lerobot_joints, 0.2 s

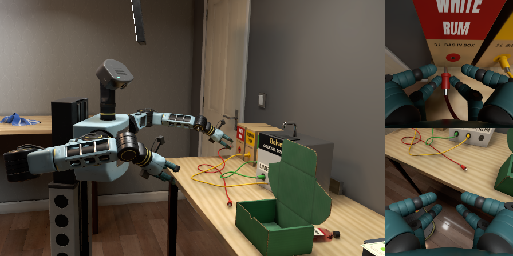R joints 90 123 -75 138 -43 56 -134, 352 -283 154, 51 64 -57, 78 -62 0, 33, tips 19 -25 109, 19 25 109, -19 21 131, -19 -21 131. L joints 111 89 -114 99 -130 43 -40, 577 558 79, 77 31 -55, 37 -93 0, 34, tips 19 25 110, 19 -25 109, -19 -19 132, -19 8 132. Torso joints 605. Base. Camera 507 -1488 546, -7 98 -18, 100 8 4
{"right_j1.pos": 89.5, "right_j2.pos": 123.0, "right_j3.pos": -74.5, "right_j4.pos": 138.1, "right_j5.pos": -43.3, "right_j6.pos": 55.9, "right_j7.pos": -133.7, "right_grip.pos": 30, "right_thumb_x.pos": 18.6, "right_thumb_y.pos": -24.6, "right_thumb_z.pos": 109.2, "right_index_x.pos": 18.6, "right_index_y.pos": 24.7, "right_index_z.pos": 109.4, "right_middle_x.pos": -18.6, "right_middle_y.pos": 21.4, "right_middle_z.pos": 130.7, "right_ring_x.pos": -18.6, "right_ring_y.pos": -20.8, "right_ring_z.pos": 131.1, "left_j1.pos": 111.4, "left_j2.pos": 89.5, "left_j3.pos": -113.6, "left_j4.pos": 98.8, "left_j5.pos": -129.5, "left_j6.pos": 42.9, "left_j7.pos": -40.5, "left_grip.pos": 30, "left_thumb_x.pos": 18.6, "left_thumb_y.pos": 25.0, "left_thumb_z.pos": 109.6, "left_index_x.pos": 18.6, "left_index_y.pos": -24.8, "left_index_z.pos": 109.0, "left_middle_x.pos": -18.6, "left_middle_y.pos": -19.5, "left_middle_z.pos": 132.1, "left_ring_x.pos": -18.6, "left_ring_y.pos": 7.7, "left_ring_z.pos": 131.6, "t1.pos": 605.5, "forward.pos": 0.0, "left.pos": 0.0, "turn_left.pos": 0.0}

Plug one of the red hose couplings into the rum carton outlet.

{"right_j1.pos": 89.6, "right_j2.pos": 123.1, "right_j3.pos": -74.6, "right_j4.pos": 138.1, "right_j5.pos": -43.2, "right_j6.pos": 55.9, "right_j7.pos": -133.8, "right_grip.pos": 30, "right_thumb_x.pos": 18.6, "right_thumb_y.pos": -24.2, "right_thumb_z.pos": 108.9, "right_index_x.pos": 18.6, "right_index_y.pos": 24.9, "right_index_z.pos": 108.7, "right_middle_x.pos": -18.6, "right_middle_y.pos": 21.4, "right_middle_z.pos": 130.6, "right_ring_x.pos": -18.6, "right_ring_y.pos": -20.8, "right_ring_z.pos": 131.2, "left_j1.pos": 110.8, "left_j2.pos": 88.0, "left_j3.pos": -113.9, "left_j4.pos": 96.9, "left_j5.pos": -129.6, "left_j6.pos": 42.6, "left_j7.pos": -39.5, "left_grip.pos": 30, "left_thumb_x.pos": 18.6, "left_thumb_y.pos": 25.0, "left_thumb_z.pos": 109.7, "left_index_x.pos": 18.6, "left_index_y.pos": -25.0, "left_index_z.pos": 109.1, "left_middle_x.pos": -18.6, "left_middle_y.pos": -8.5, "left_middle_z.pos": 128.8, "left_ring_x.pos": -18.6, "left_ring_y.pos": -5.7, "left_ring_z.pos": 124.9, "t1.pos": 605.5, "forward.pos": -0.1, "left.pos": 0.0, "turn_left.pos": 0.0}
